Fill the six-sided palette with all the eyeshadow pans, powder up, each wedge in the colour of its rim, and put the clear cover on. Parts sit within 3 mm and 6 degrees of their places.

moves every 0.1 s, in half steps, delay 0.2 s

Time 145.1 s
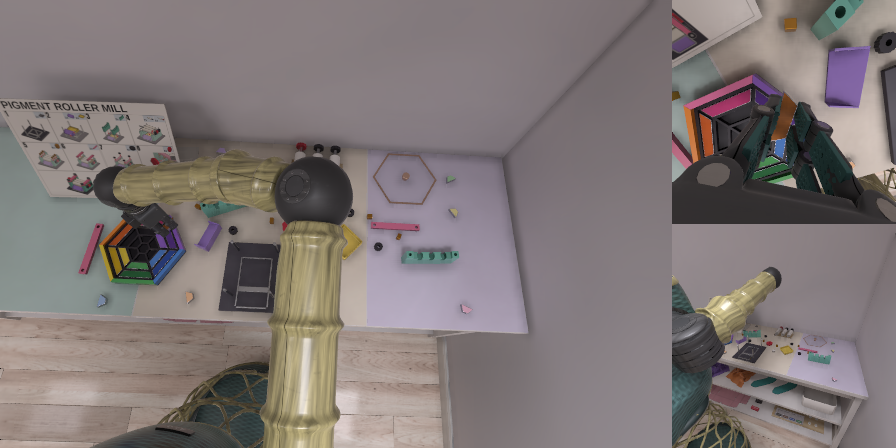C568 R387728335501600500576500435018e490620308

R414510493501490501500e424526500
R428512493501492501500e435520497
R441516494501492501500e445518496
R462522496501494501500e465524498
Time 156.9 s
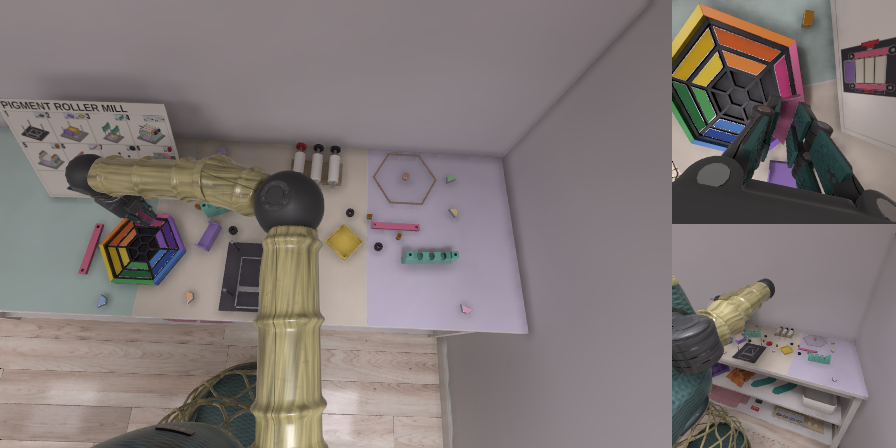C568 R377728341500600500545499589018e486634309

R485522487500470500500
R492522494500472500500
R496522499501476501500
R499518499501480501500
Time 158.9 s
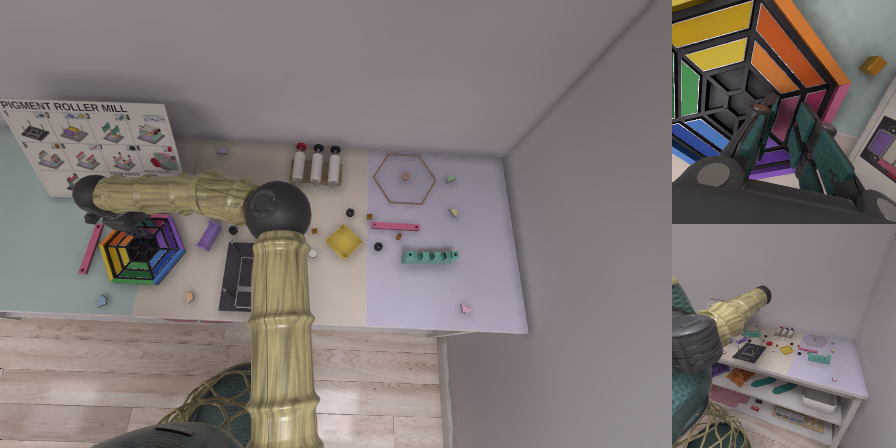C568 R372742338500600500505500600024e482643310

R508472500500502500500e517490500
R521446502500504500508e531470500
R551436503500508500500e558454499
R581440507500512500500e579452498
R600456508499512499500e598466493
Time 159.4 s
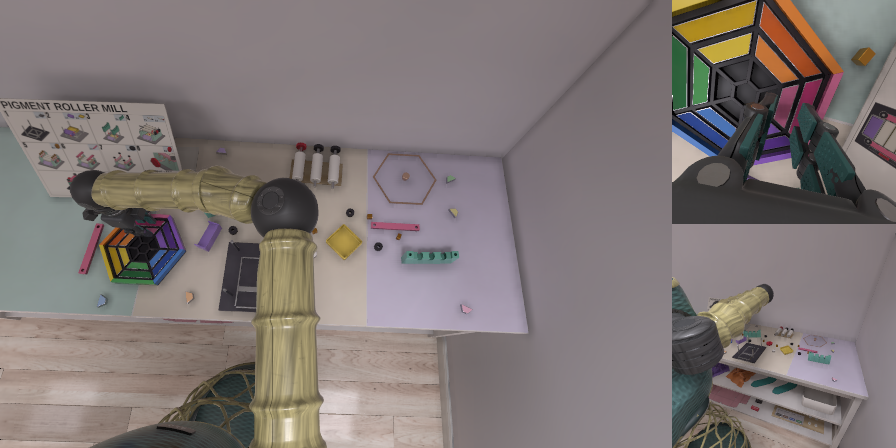C568 R378733338499600500508500600032e488637310

R609466510499512499500e602472489
R612480510499512501500e600474485
R615484510500514500500e602478481
R613488509499514499500e596486478
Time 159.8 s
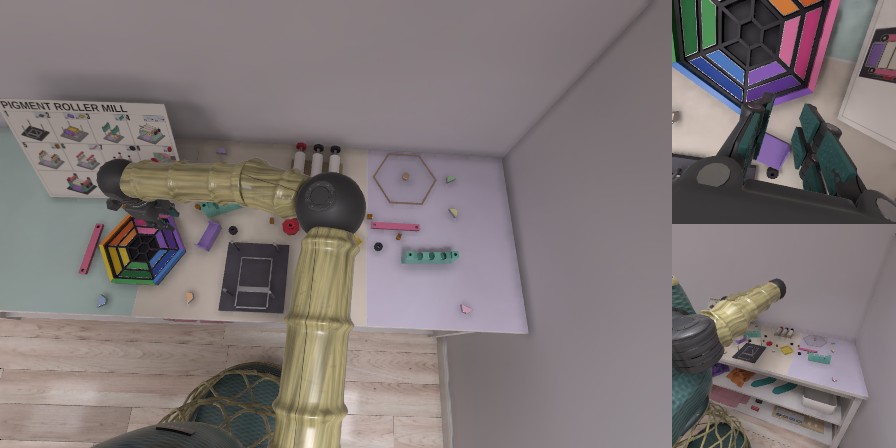C568 R400726340499600501517500599032e510630307

R613490509499512499500e595486474
R612494510499512499500e593486469
R613496509499514499500e595490465
R613498509499514499500e592494462
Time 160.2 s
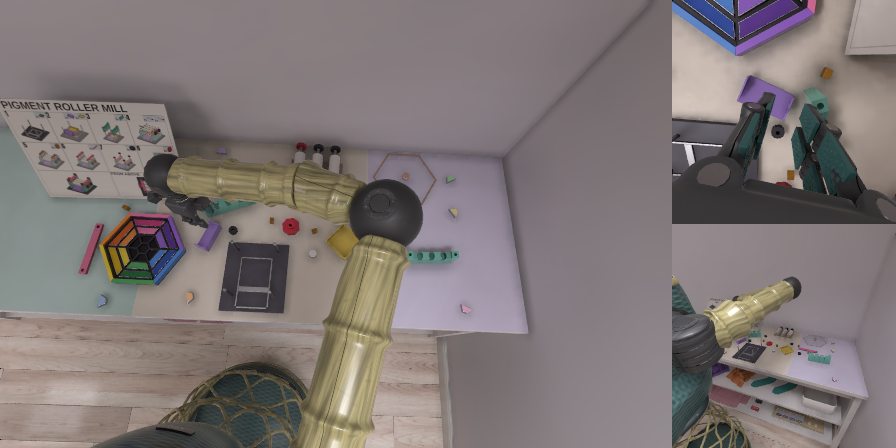C568 R425724342499600501527500596032e531626302

R613498512499512499500e585492461
R612500510499512499500e582494458
R612502510500512500500e584496454
R613502509500512500500e579498452
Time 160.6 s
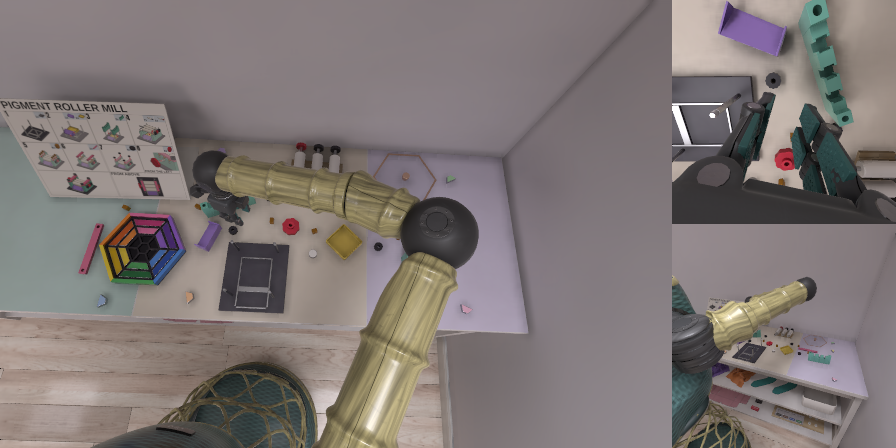C568 R449723345499600500536500593032e550625293

R613502509499514499500e575500451
R613504509499514499500e571502449
R612504510501512499500e565500449
R612504510501512499500e564502448
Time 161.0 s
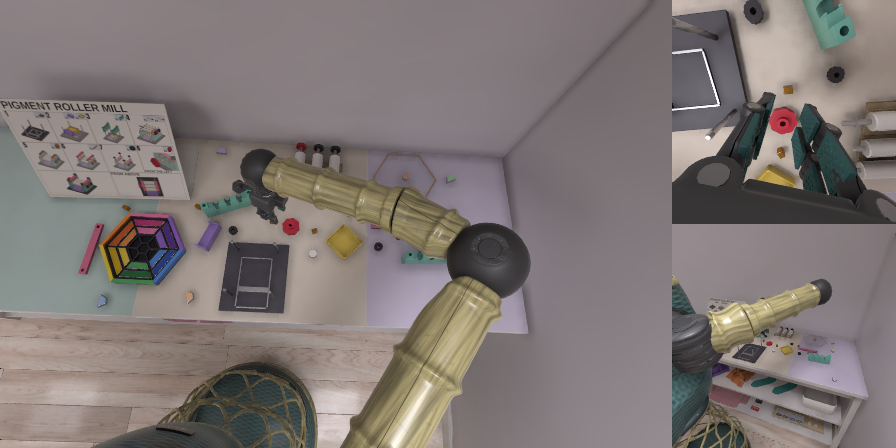C568 R474724346499600500545501589032e567625282

R612504510499514499500e561508448
R612504510499514499500e554504449
R612504510500512500500e551506449
R610504509501512499500e550506448
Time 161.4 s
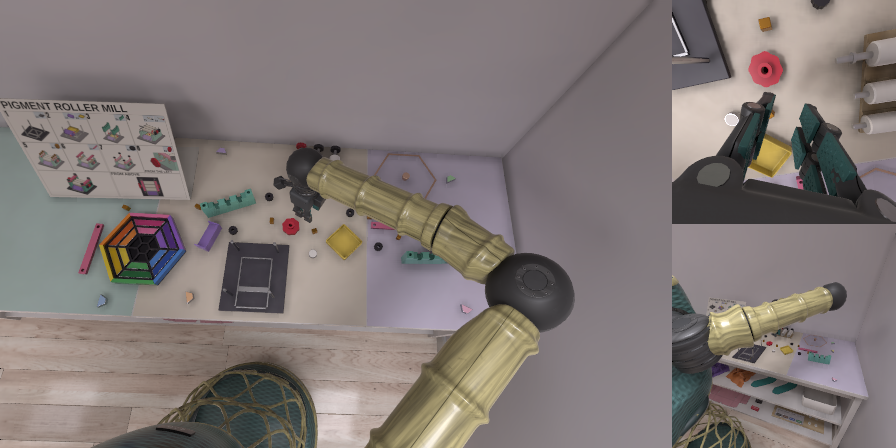C568 R498725349499600500553500585032e580626271

R610504509501512499500e544504451
R612504510499512499500e540504452
R613504512499514499500e537508455
R612504510501514499500e534512458
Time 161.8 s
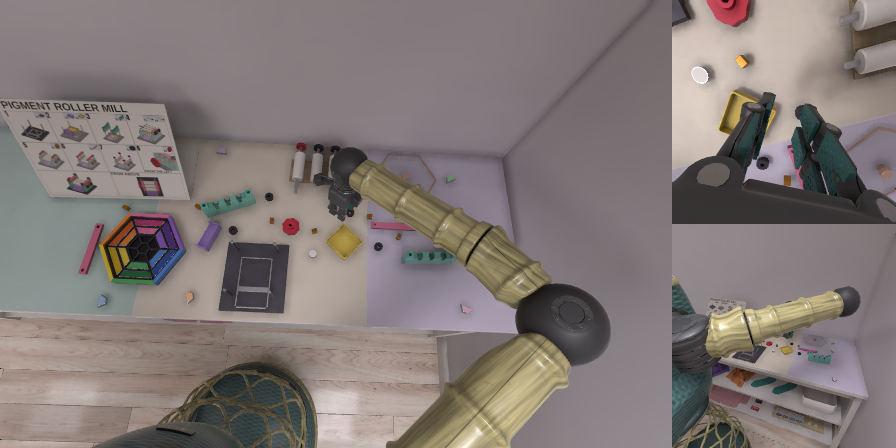C568 R522726351499600500561500580032e590628260

R612504510501512499500e531508458
R612506510500512500500e527510462
R612506510499512499500e524512465
R612506510500514497500e521510468
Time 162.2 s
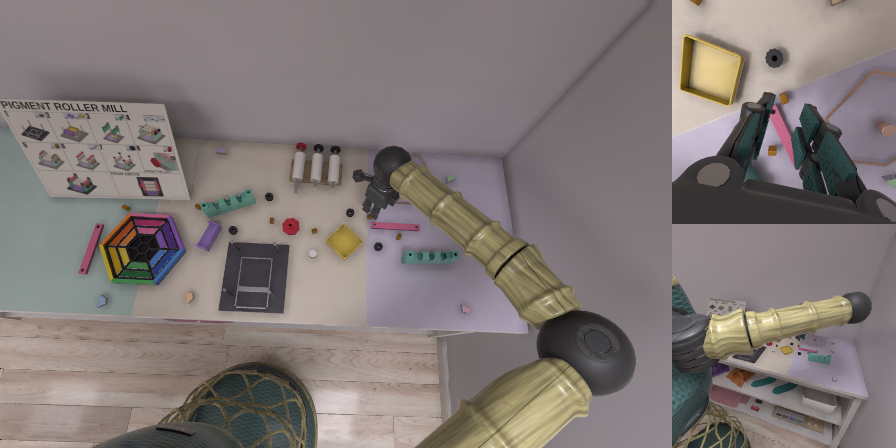C568 R547727353499600500568501573032e597630251

R610506509501514499500e517508475
R612506510501512499500e516512476
R612508510501512499500
R607510509499512499500
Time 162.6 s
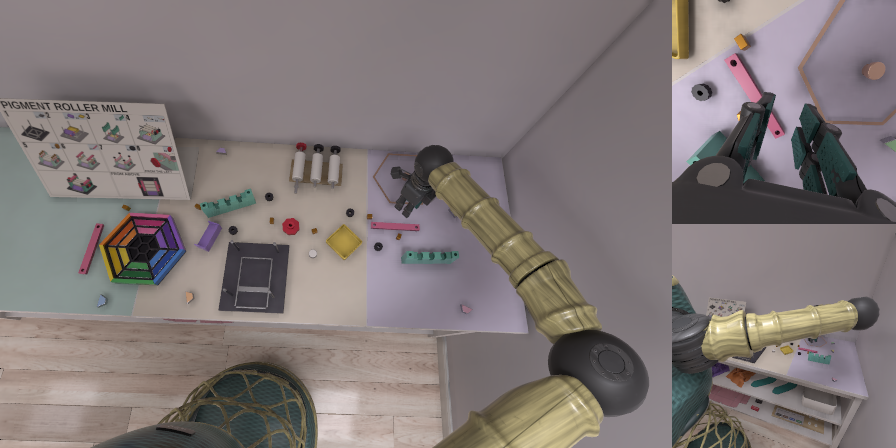C568 R572729355499600500575500566032e601633245

R605508509499512499500e504510493
R595510510501512499500e504516493
R588512509501510499500e501516499
R575514507501508499500e499512504
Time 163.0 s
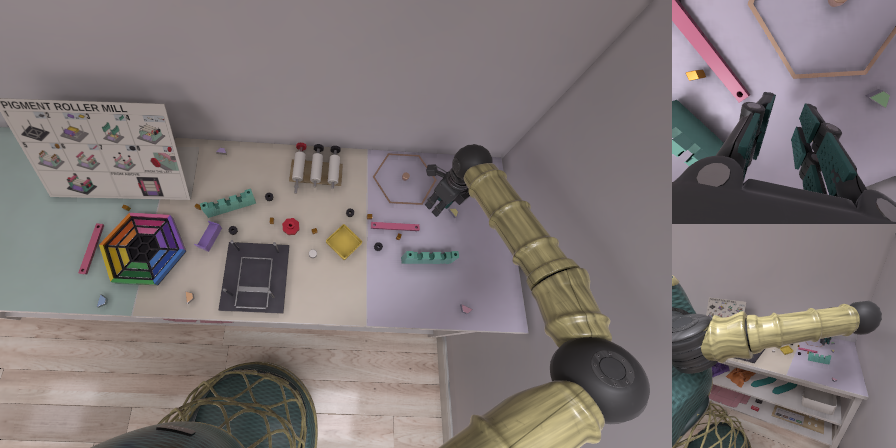C568 R594731357499600500581501559032e602635243

R561514507500508497500e497514506
R537522503500506497500
R517530500501504499500
R506530500501504499500
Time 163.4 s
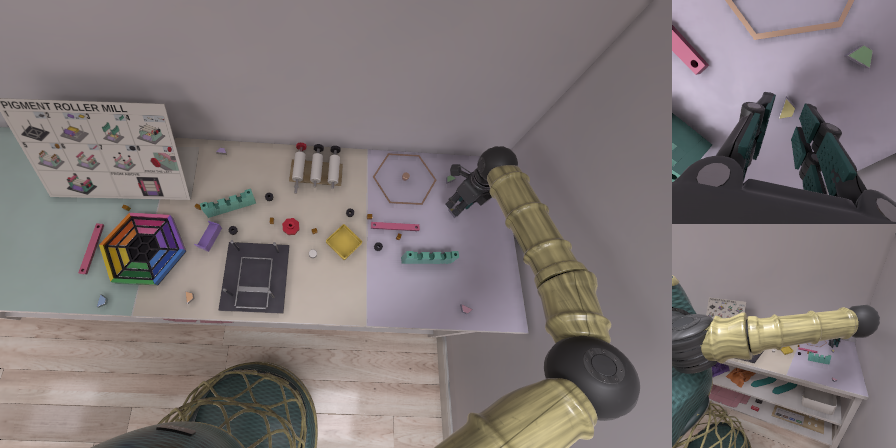C568 R608735358500600500584501555032e602639244

R500522500
hold
R497500500
hold
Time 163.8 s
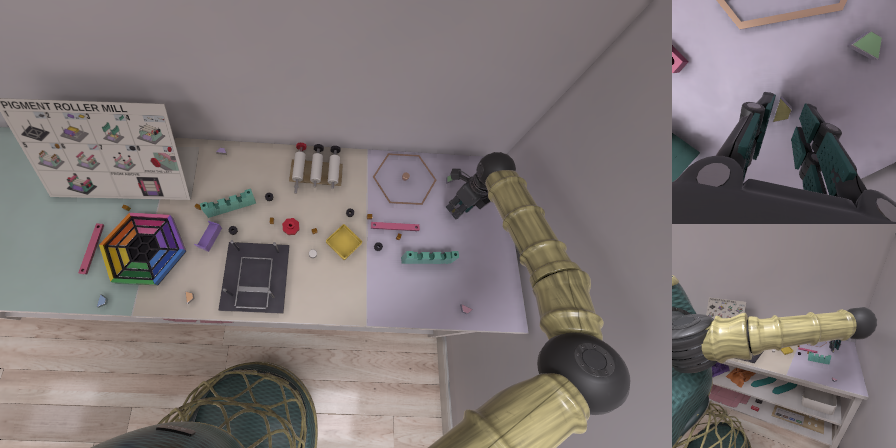C568 R609740358500600500585500553032e601641245

hold
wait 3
R497496500
hold
hold
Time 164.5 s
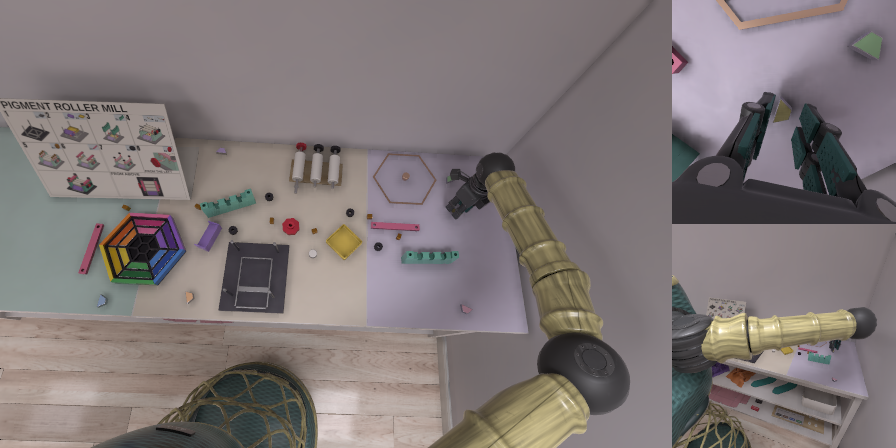C568 R608740358500600500585500553032e601640245

hold
R499510501500502500500
R499520501
R499522499
R499518499
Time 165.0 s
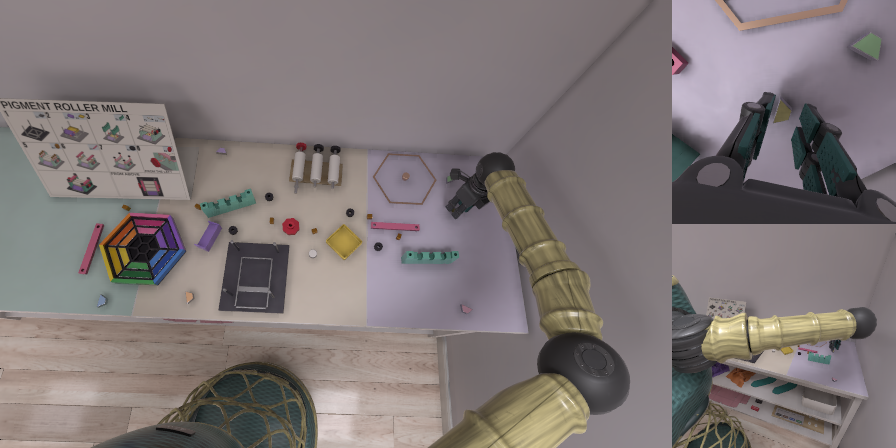C568 R608741358500600500585500552032e601641246

R499512499
R497508500
hold
hold
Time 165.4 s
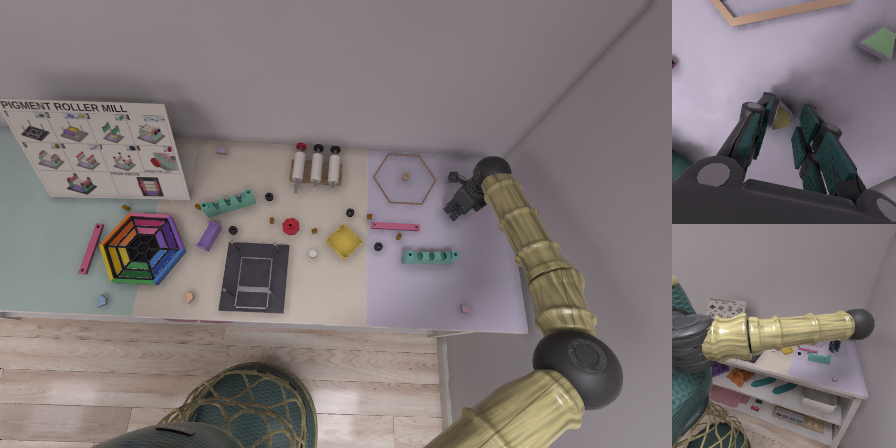C568 R608745358500600500585500552032e601643247

R499498499500500500480
hold
hold
hold
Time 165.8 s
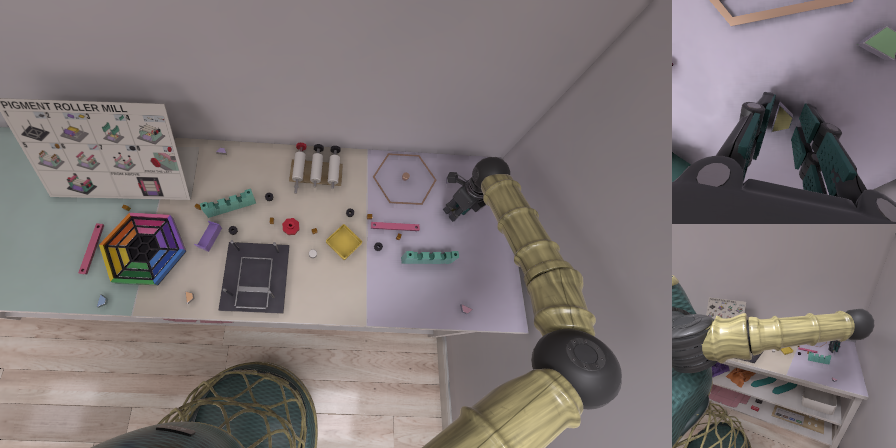C568 R608745358500600500585500552026e601643247

hold
hold
R494472500500500500490
R484444499e509478483
R460424494e511468477
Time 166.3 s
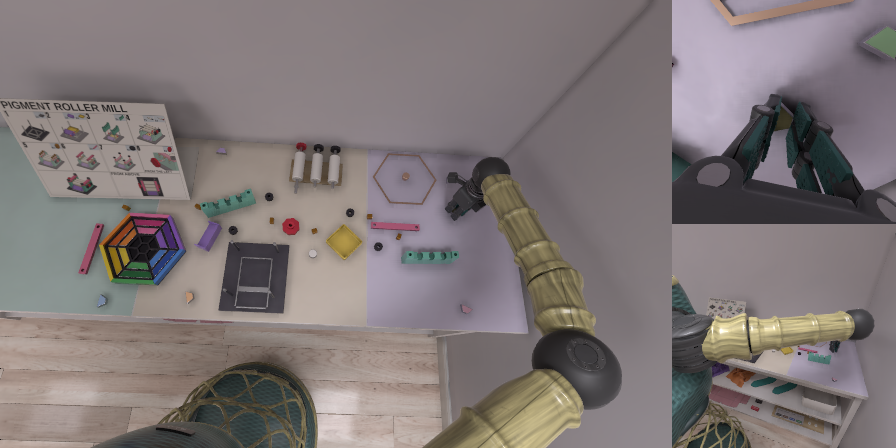C568 R608745358500600500585500552018e601642246

R435422488e510462479
R415432488e506462486
R401448485499502501500e504472487
R395462483e501476493
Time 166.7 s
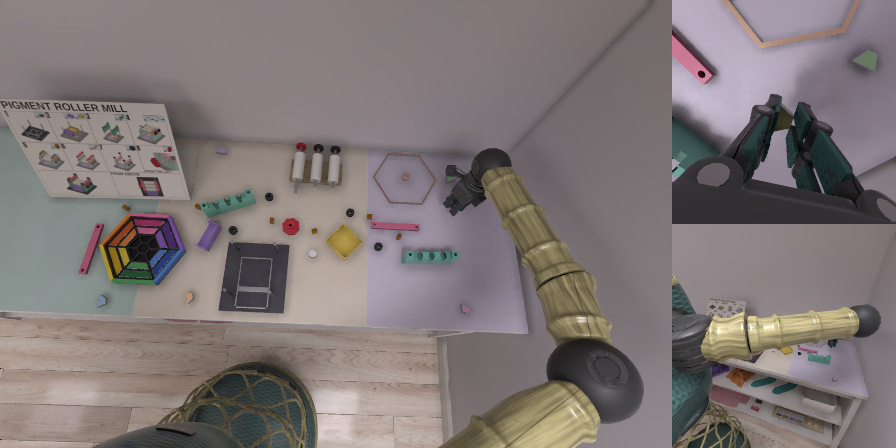C568 R598730357500600501585499552018e603634242

R394470481e497476500
R390474483e494480506
R391478484499502501500e491482511
R390484483e489484517
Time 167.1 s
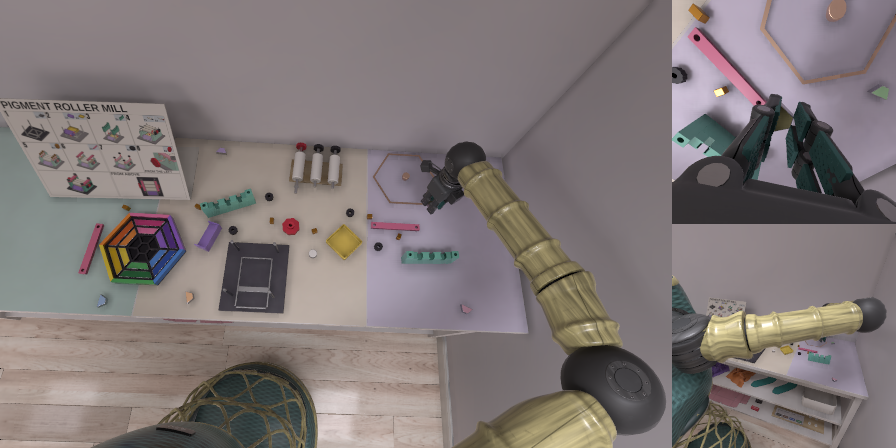C568 R576722353500600501586499552018e603629241

R388486484e484486524
R390488483e483486525
R387490483e479488532
R388492484499502501500e477488534
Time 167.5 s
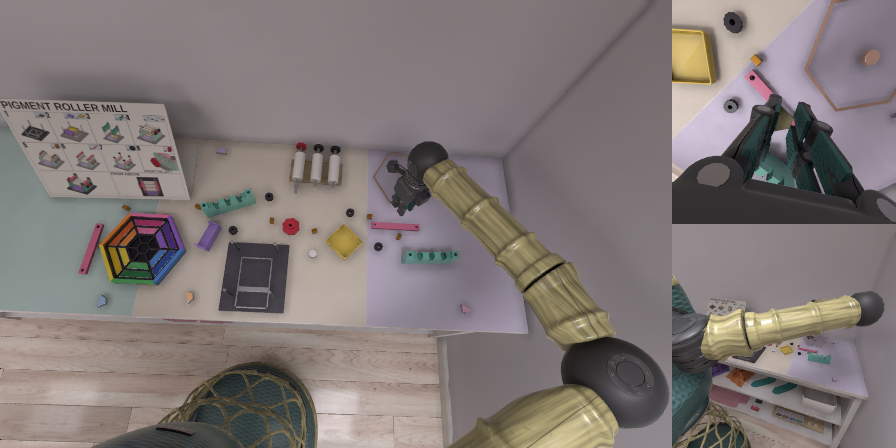C568 R553718350500600501586500551018e600626245

R390494483e474490537
R390494483e472490539
R390494483e467492544
R390496483e463488545
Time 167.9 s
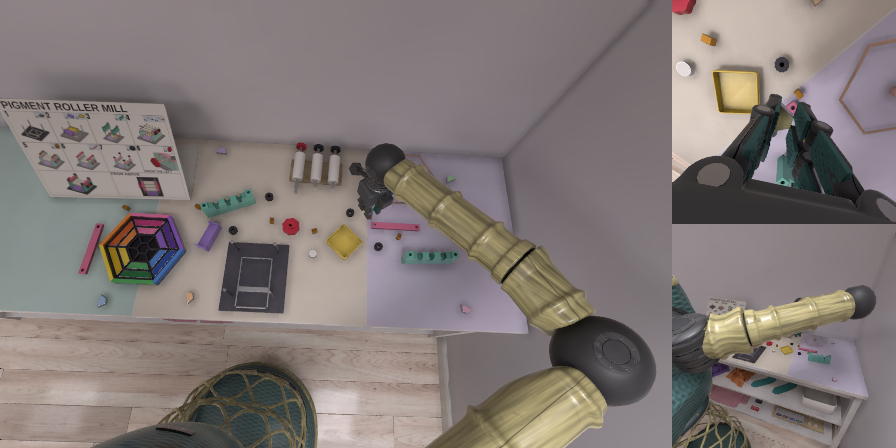C568 R530717346500600500587500550018e594623253

R391498484500502500500e460490548
R390498483e459494549
R390498483
R390500483
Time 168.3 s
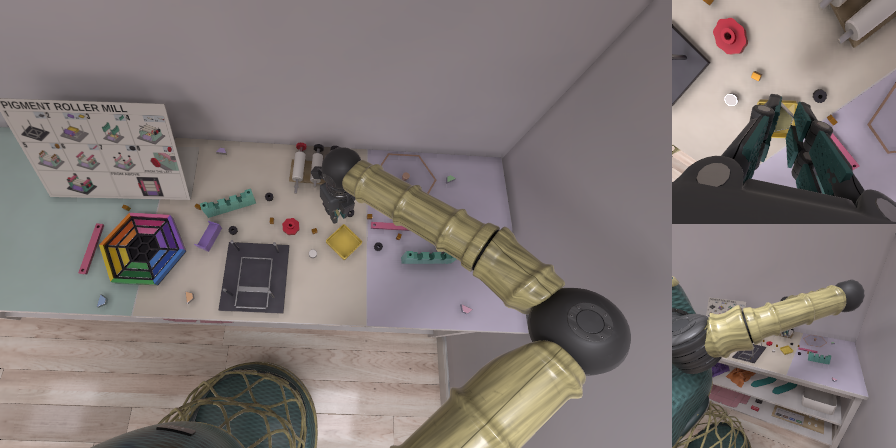C568 R506716343500600500587500549018e586621264

R388498484e443490553
R391498484e446500551
R393498483500502503500e440500551
R393498483e433496552
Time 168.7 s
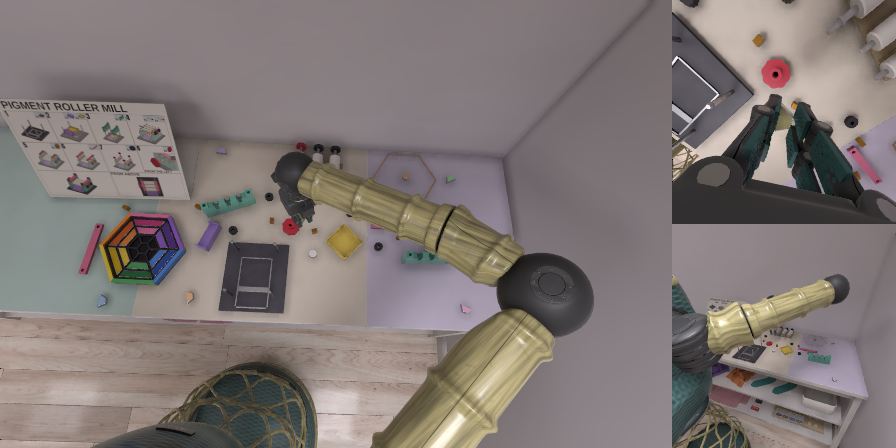C568 R482716339500600500587500549018e573619276

R391500484e432496551
R390500483500500500500e425498552
R390500483e421502551
R393500483e419500546
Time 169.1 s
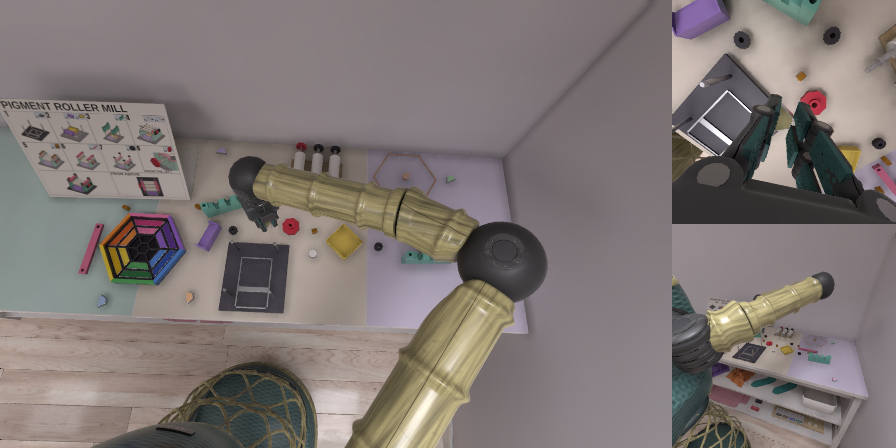C568 R458716336500600500587500548018e558618287

R391500484501502501500e416500543
R391502484e412504542
R391504484e414504538
R390506483e406506536
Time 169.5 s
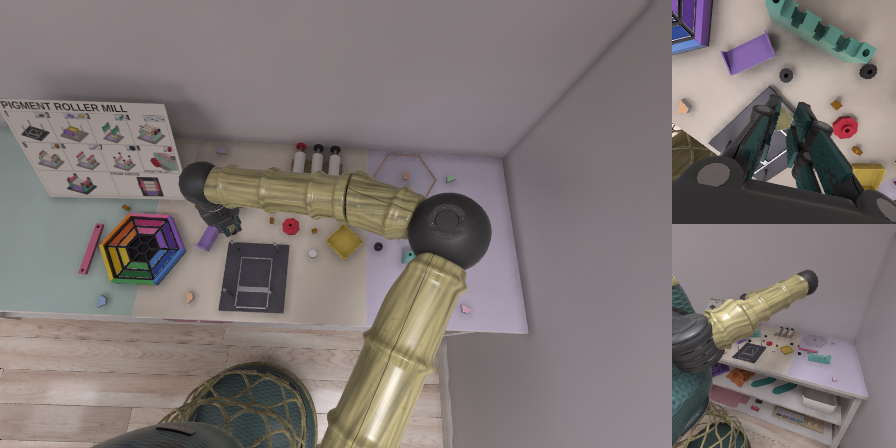C568 R435716332500600501588500548018e540618297

R390506483499502501500e408508532
R390508483e402510529
R391510484e404512525
R394512484e405516521
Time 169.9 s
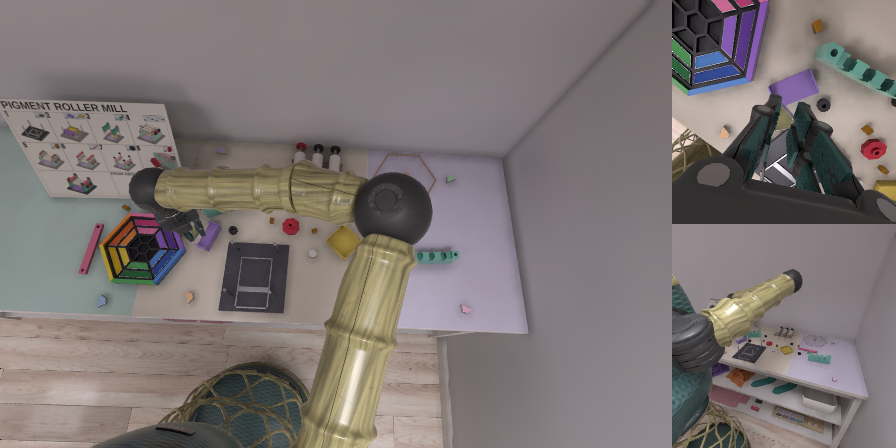C568 R411718329500600500588500547018e519619304

R393514483e402520518
R397518484501502501500e404522514
R401522485e408524509
R412528485e418524505
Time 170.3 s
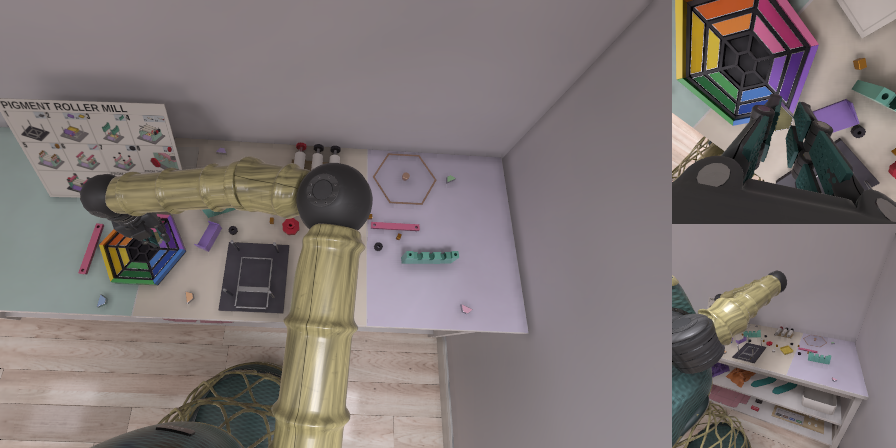C568 R388720325500600499588500547018e497623308

R425532487e426526503
R442538490e442528501
R460542494e459532501
R479542498e476528501
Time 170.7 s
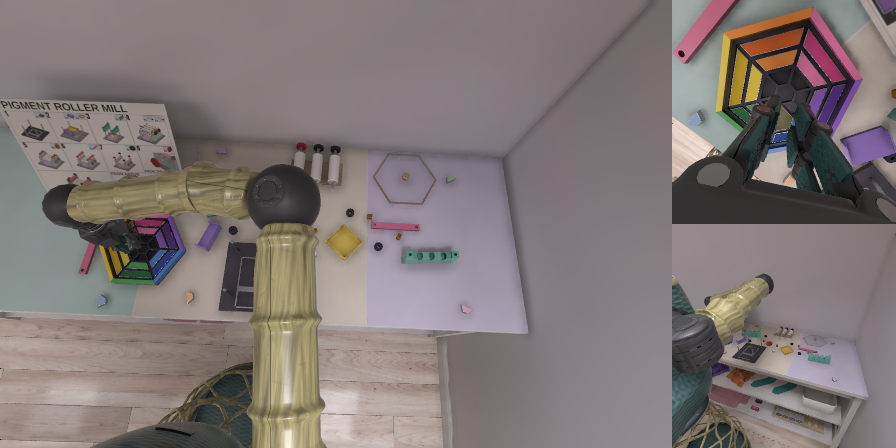C568 R370727322500600500589500546018e481629309

R493540499e487526501
R499530499e493520501
R500520500
R500510500
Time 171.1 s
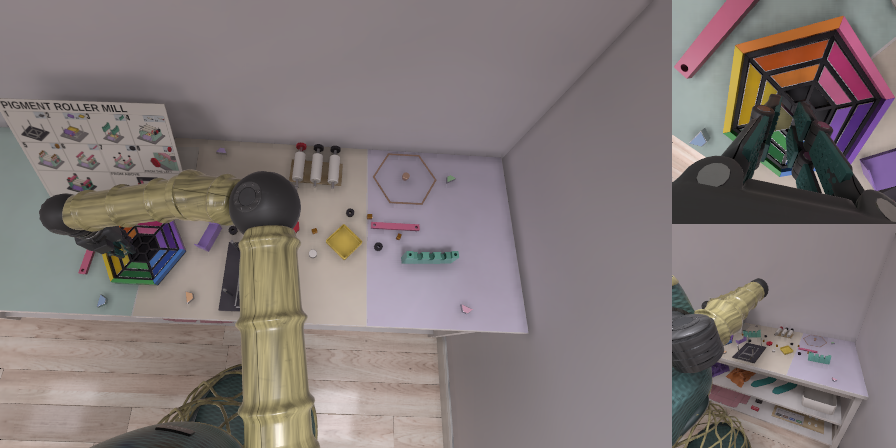C568 R365736322499600500589501546018e477635309

hold
hold
hold
hold
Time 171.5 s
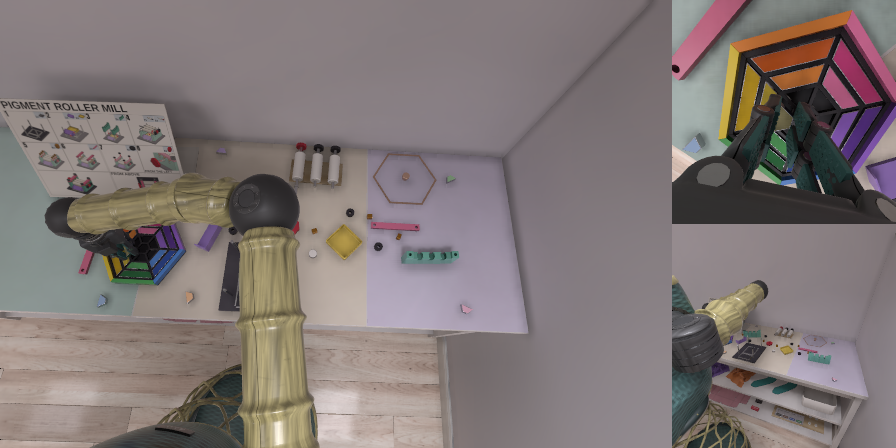C568 R365738322499600500589501546018e477636309

hold
R503500500
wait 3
R500510500501502499500
R500522500
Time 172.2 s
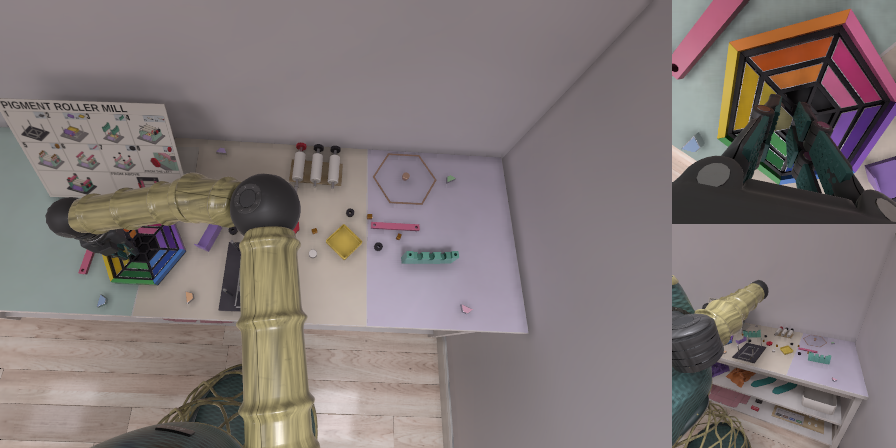C568 R366738322499600500589501546018e477635309

R500522500
R500516500500500500510
R500508500500500500506
hold
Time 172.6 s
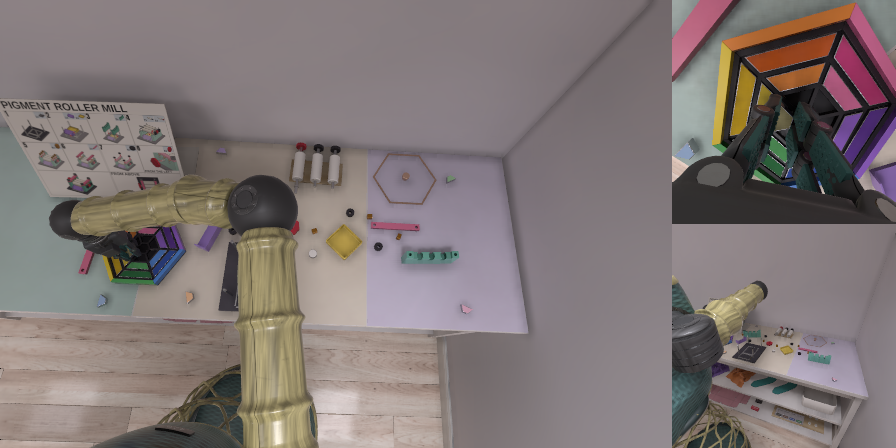C568 R366742322500600501589500545018e476637309

hold
hold
hold
R497480489500504500500e503494500
R490462476500510500508e501480499
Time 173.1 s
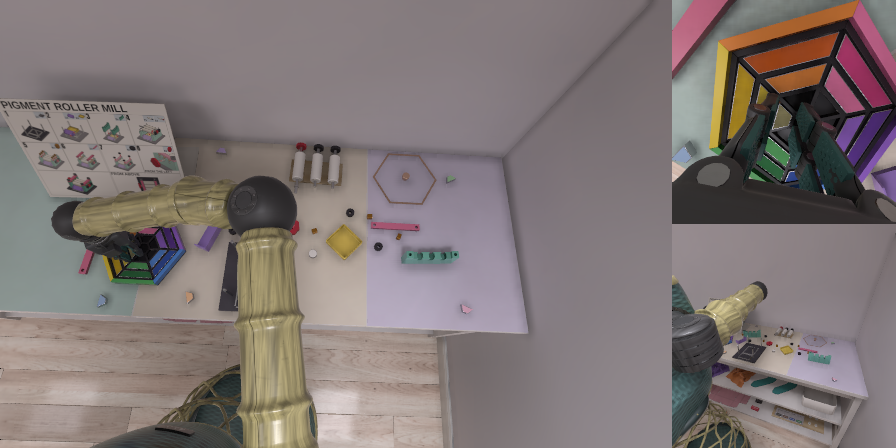C568 R366742322500600501589500545024e476637309

R479460450500522500500e489474497
R471470428500532500500e472470494
R465484416500534500500e462476493
R466490421500532500500e459486493
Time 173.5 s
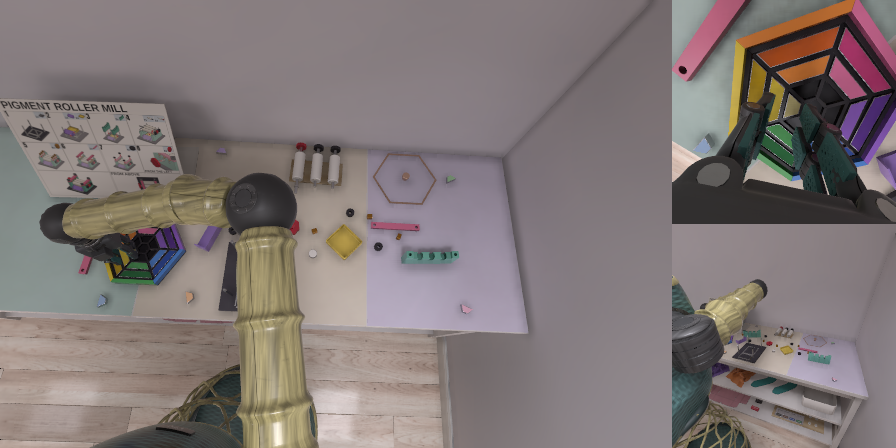C568 R363736314500600501594500534032e473632308

R469496426497530500500e466492494
R475500435497526500500e466496494
R478506443500522500500e469500494
R479510453500520500500e472502494
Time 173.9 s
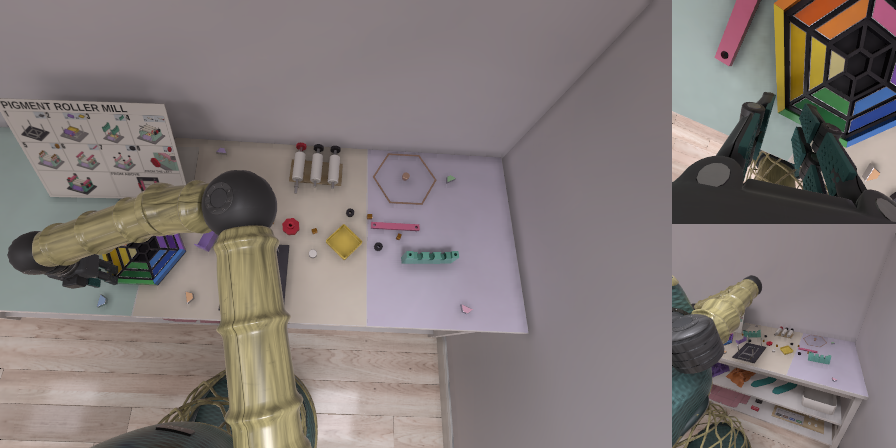C568 R356734298500600500599500511032e465629307

R485516465500516500500e476508496
R490520476500514500500
R494520486499510501500
R497516492499506501500
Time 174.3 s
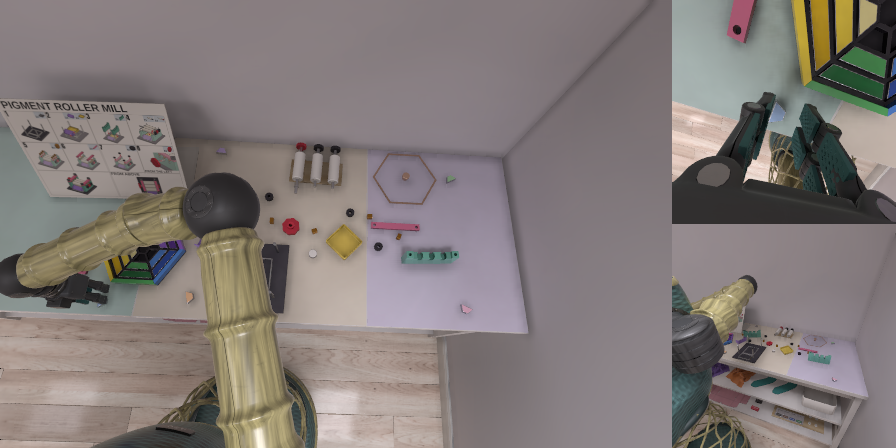C568 R352737288500600501600500498032e460631306

R500510497500504500500
hold
hold
hold
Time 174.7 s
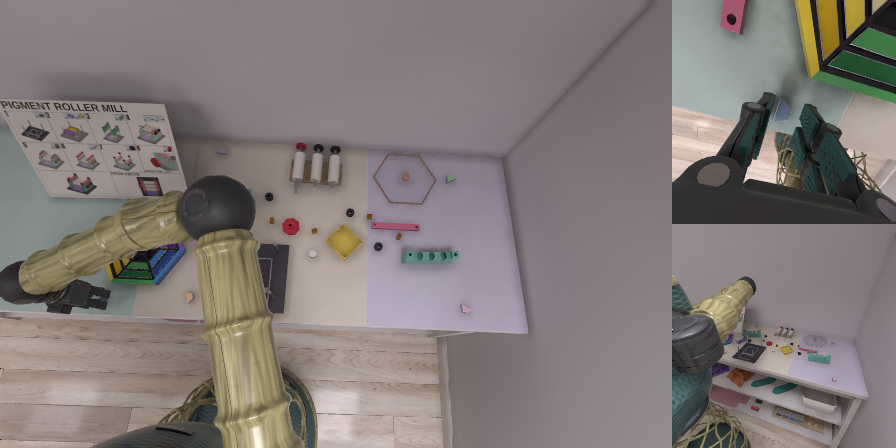C568 R351740287500600501600500493032e459632306

R500510500
R497520500499500499500
R497522500
R500518500
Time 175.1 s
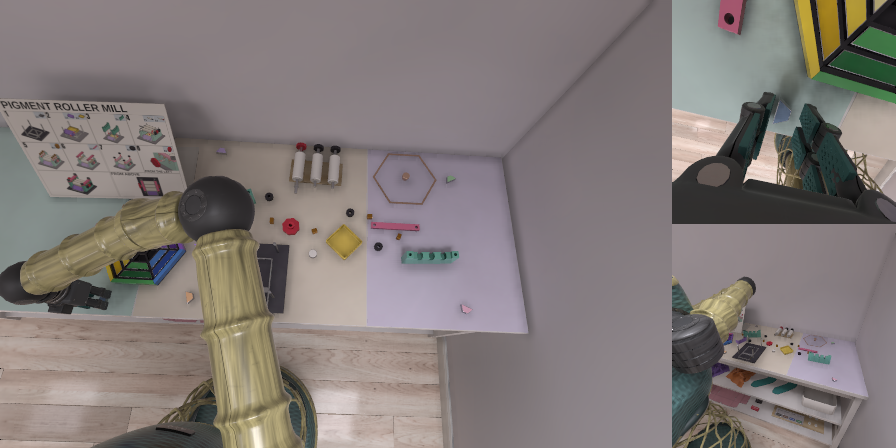C568 R351742287500600500600500493032e458633306

R501514499e501514501
R500510500
hold
hold
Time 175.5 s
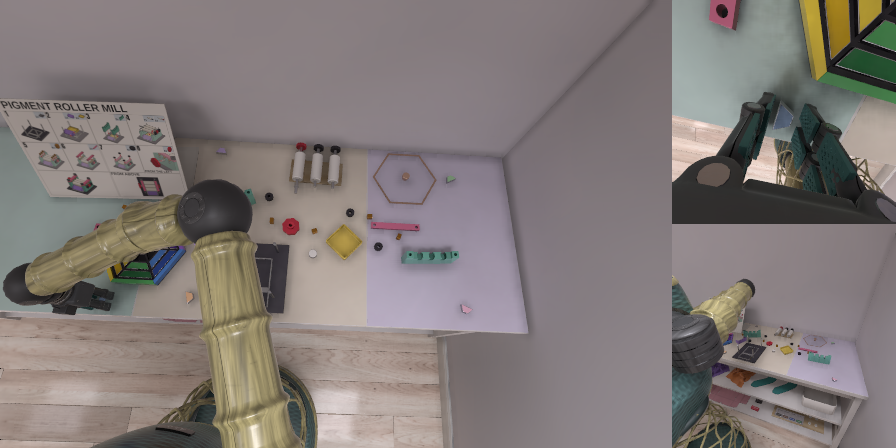C568 R351745287501600500600499493032e457635306

R501500499500502500480
hold
hold
hold
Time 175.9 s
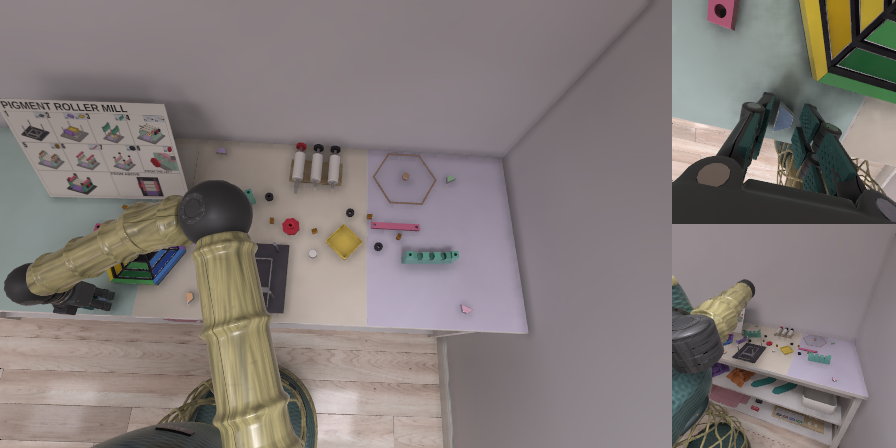C568 R351745287501600500600499492018e457635306

hold
hold
R500482500500492500490
R501468501500484500500
R504466504500474500500e513482501
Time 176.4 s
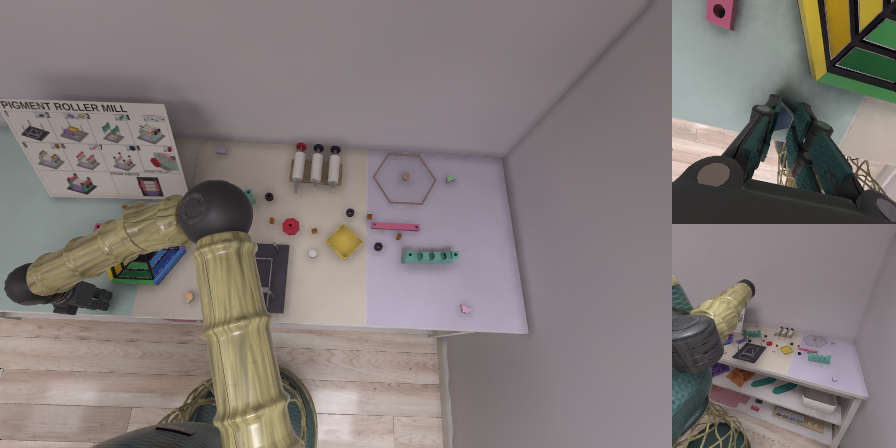C568 R351744287501600500600499494018e458635306

R506472506500466500500e514494503
R506478509499464501500
R507480510500462500500
R510482513500462500500
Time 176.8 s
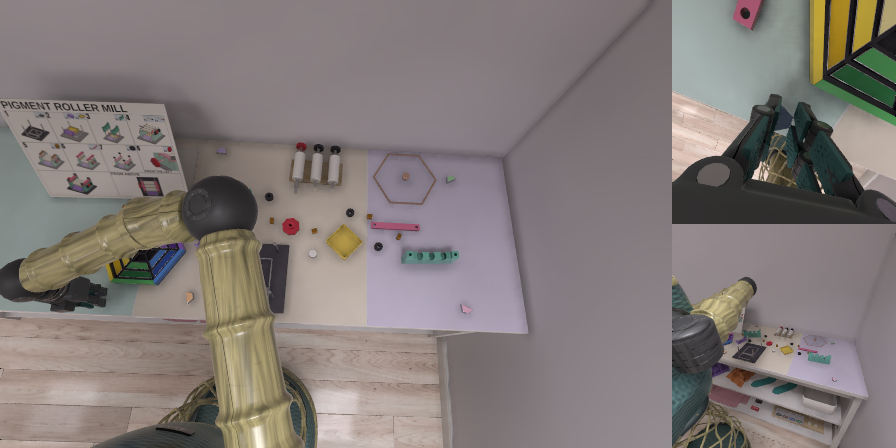C568 R352738288500600500599500517018e461632306

R511482514500462500500e517494503
R513484518500462500500e521500504
R514488517500462500500e521502504
R515490518500462500500e520496503
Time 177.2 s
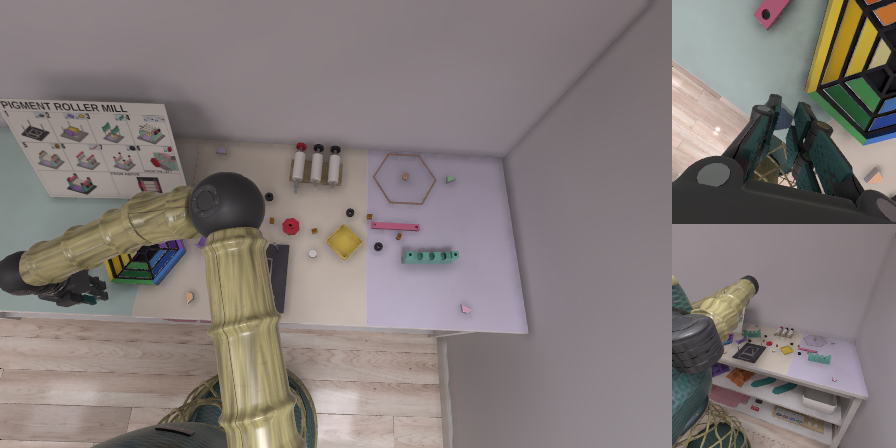C568 R355734291500600500590500544018e464630307

R515492518500464500500e520498503
R514494520500464500500e517500503
R514494520500462500500e517500503
R515494521500462500500e520500503
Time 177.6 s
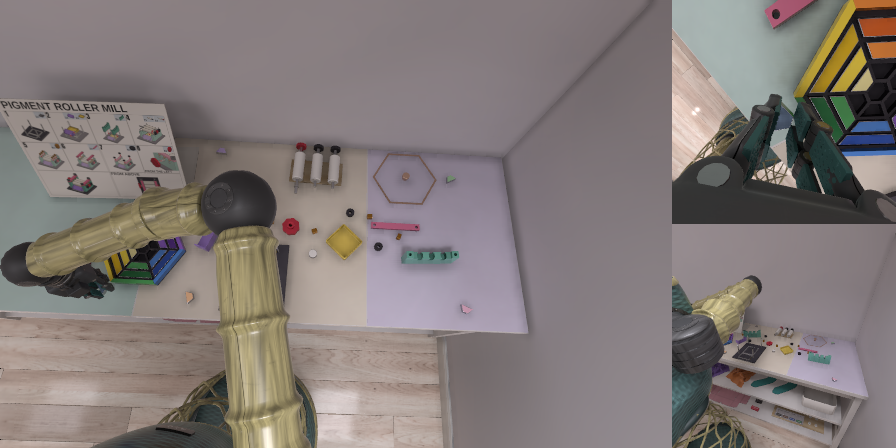C568 R358732295500600500574500567018e469630308

R517496520500462500500e520502503
R515496518500462500500e520502503
R515498518501462499500e520502503
R515498521501462499500e516502501
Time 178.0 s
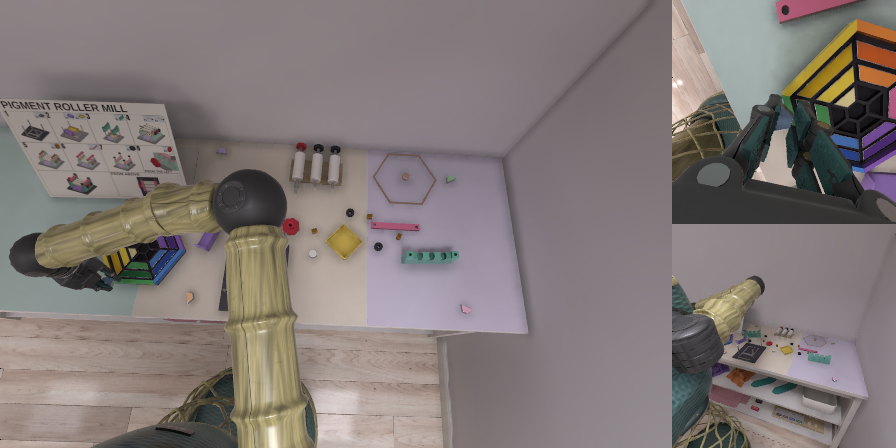C568 R361731300500600500552500585018e473630308

R515500521500462500500e518500501
R515500518500462500500e523504503
R515498518501464501500
R515500518500464500500
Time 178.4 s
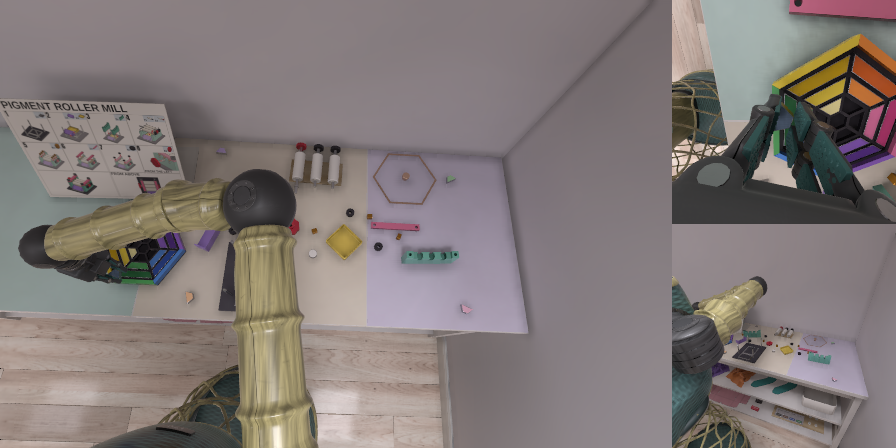C568 R365731304500600500525500597018e477631309

R515500521500462500500e518504501
R515500521500462500500e518508501
R515502518500462500500e518506501
R515500518500462500500e518504501
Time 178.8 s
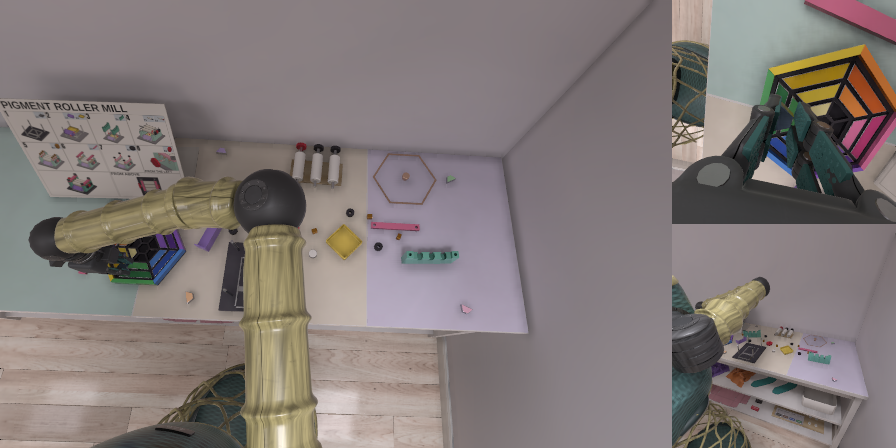C568 R368731309500600500498500600018e481632309

R517502520500462500500e518506501
R517504520500462500500e518506501
R514504520500462500500e514502500
R514504520500462500500e514502500
